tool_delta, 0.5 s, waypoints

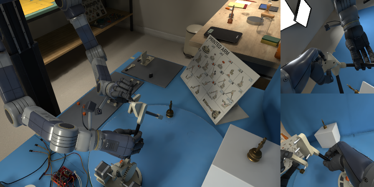R -17 578 474, 46 52 72, 83 3 -55, 3, tips 15 37 124, 21 54 126, 3 56 125, -13 58 121, -27 52 110. L -17 497 539, 83 1 -56, 30 84 46, 20, tips 17 -23 106, 17 -70 107, 6 -45 63, -10 -43 56, -22 -42 50. Base. Camera 816, 0 65 76, 100 1 0

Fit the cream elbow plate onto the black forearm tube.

R500500500500500500497t502515495i499493497m501495498r500499500l500500500 L501499509500501501485t499492497i502510496m500500500r500501500l500500500
